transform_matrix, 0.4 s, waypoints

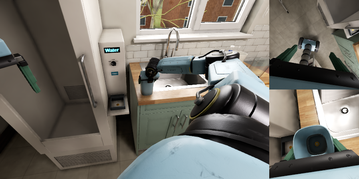R 424 -674 1001, 40 -38 -84, -70 -72 -1, 90. L 419 -50 1285, 0 0 -100, 0 -100 0, 110. Camera 73 -69 1464, 48 -63 -61, -80 -60 0
right matrix: 0.598 -0.696 0.398 0.424 -0.584 -0.718 -0.378 -0.674 0.549 -0.006 -0.836 1.001; gripper: 0.090
left matrix: 1.000 0.000 0.000 0.419 0.000 -1.000 0.000 -0.050 0.000 0.000 -1.000 1.285; gripper: 0.110

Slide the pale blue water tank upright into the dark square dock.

right matrix: 0.598 -0.696 0.398 0.424 -0.584 -0.718 -0.379 -0.674 0.549 -0.006 -0.836 1.006; gripper: 0.080
